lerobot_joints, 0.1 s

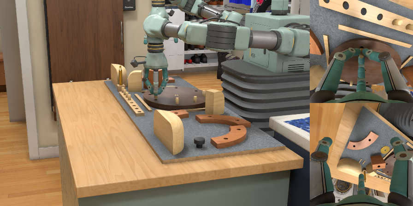R joints 121 62 -96 105 -120 135 85, 424 -358 203, 0 0 -100, 0 100 0, 142, tips 0 -82 147, 71 41 147, -71 41 147. L joints 97 15 -92 79 -119 111 -17, 550 45 68, 0 0 -100, 71 -71 0, 7, tips 0 12 146, 9 -5 147, -11 -6 146. Torso joints 278. Base. Camera 975 1565 479, -26 -93 -28, -96 27 0
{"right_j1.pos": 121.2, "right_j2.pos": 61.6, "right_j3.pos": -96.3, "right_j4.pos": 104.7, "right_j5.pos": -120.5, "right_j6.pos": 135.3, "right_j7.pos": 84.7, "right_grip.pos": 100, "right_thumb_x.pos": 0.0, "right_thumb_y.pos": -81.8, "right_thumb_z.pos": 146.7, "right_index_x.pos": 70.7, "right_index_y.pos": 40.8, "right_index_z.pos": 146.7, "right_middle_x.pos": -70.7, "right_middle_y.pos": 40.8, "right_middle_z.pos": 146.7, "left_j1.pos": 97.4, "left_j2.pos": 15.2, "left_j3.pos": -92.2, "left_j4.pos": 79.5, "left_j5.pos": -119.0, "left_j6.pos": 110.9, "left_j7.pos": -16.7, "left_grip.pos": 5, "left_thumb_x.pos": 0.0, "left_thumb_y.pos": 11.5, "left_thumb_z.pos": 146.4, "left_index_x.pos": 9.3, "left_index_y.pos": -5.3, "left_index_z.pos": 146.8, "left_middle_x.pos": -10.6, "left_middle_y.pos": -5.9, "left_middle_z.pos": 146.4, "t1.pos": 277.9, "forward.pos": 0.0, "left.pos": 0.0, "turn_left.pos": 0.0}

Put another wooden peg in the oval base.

{"right_j1.pos": 121.2, "right_j2.pos": 61.6, "right_j3.pos": -96.3, "right_j4.pos": 104.7, "right_j5.pos": -120.5, "right_j6.pos": 135.3, "right_j7.pos": 84.7, "right_grip.pos": 100, "right_thumb_x.pos": 0.0, "right_thumb_y.pos": -81.8, "right_thumb_z.pos": 146.7, "right_index_x.pos": 70.7, "right_index_y.pos": 40.8, "right_index_z.pos": 146.8, "right_middle_x.pos": -70.7, "right_middle_y.pos": 40.8, "right_middle_z.pos": 146.8, "left_j1.pos": 96.7, "left_j2.pos": 15.4, "left_j3.pos": -92.3, "left_j4.pos": 79.6, "left_j5.pos": -119.3, "left_j6.pos": 110.3, "left_j7.pos": -16.4, "left_grip.pos": 0, "left_thumb_x.pos": 0.0, "left_thumb_y.pos": 3.1, "left_thumb_z.pos": 142.7, "left_index_x.pos": -1.6, "left_index_y.pos": 1.0, "left_index_z.pos": 140.2, "left_middle_x.pos": 1.0, "left_middle_y.pos": 0.7, "left_middle_z.pos": 140.1, "t1.pos": 277.9, "forward.pos": 0.1, "left.pos": 0.0, "turn_left.pos": 0.0}
